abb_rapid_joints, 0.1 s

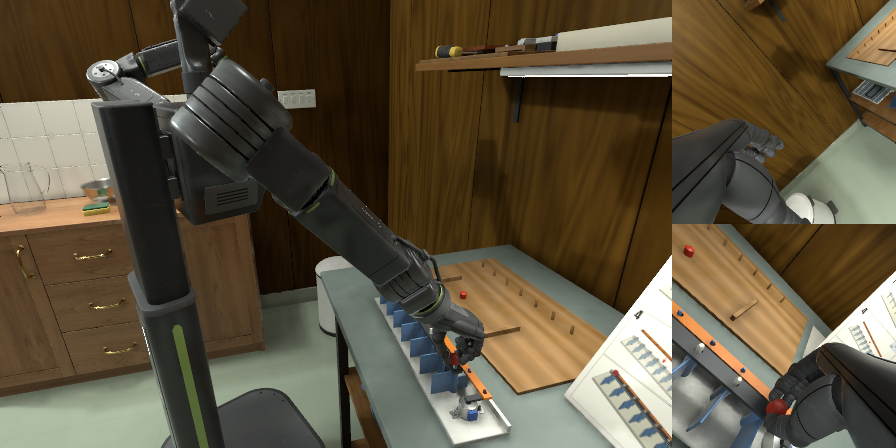R joints 57 125 -106 120 22 -13 75, 222 -563 878, 0 -4 -100, 92 -40 2, 10, tips 13 26 104, 19 48 106, 5 48 105, -8 34 53, -18 33 48. L joints 56 128 -25 125 137 -69 -12, 291 359 1231, 0 0 -100, -90 43 0, 81, tips 13 10 103, 18 -89 104, 3 -90 105, -11 -90 102, -24 -88 86. Torso joints 730. Camera -208 -868 1310, 52 77 -36, 82 -58 -4
T_ROB_R: MoveAbsJ [56.6,125.3,-106.3,119.8,21.6,-13.5,75.2], vmax, fine, tool0;
T_ROB_R: g_MoveTo 9.7;
T_ROB_R: Set_thumb [12.9,25.6,104.1];
T_ROB_R: Set_index [19.4,47.6,105.5];
T_ROB_R: Set_middle [5.3,48.2,105.0];
T_ROB_R: Set_ring [-8.2,33.7,53.0];
T_ROB_R: Set_little [-18.2,32.8,47.9];
T_ROB_L: MoveAbsJ [55.7,128.4,-25.0,124.9,136.7,-68.8,-11.7], vmax, fine, tool0;
T_ROB_L: g_MoveTo 80.6;
T_ROB_L: Set_thumb [12.7,10.4,103.3];
T_ROB_L: Set_index [17.7,-89.1,104.2];
T_ROB_L: Set_middle [3.3,-89.6,105.2];
T_ROB_L: Set_ring [-10.5,-90.1,102.1];
T_ROB_L: Set_little [-23.7,-87.9,85.7];
Set_torso [730.1];

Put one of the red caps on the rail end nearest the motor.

T_ROB_R: MoveAbsJ [57.4,125.1,-107.1,119.5,21.2,-13.6,75.3], vmax, fine, tool0;
T_ROB_R: g_MoveTo 5.6;
T_ROB_R: Set_thumb [13.0,28.3,103.5];
T_ROB_R: Set_index [19.2,46.6,105.2];
T_ROB_R: Set_middle [5.3,47.1,104.7];
T_ROB_R: Set_ring [-8.2,33.7,53.2];
T_ROB_R: Set_little [-18.0,32.8,48.5];
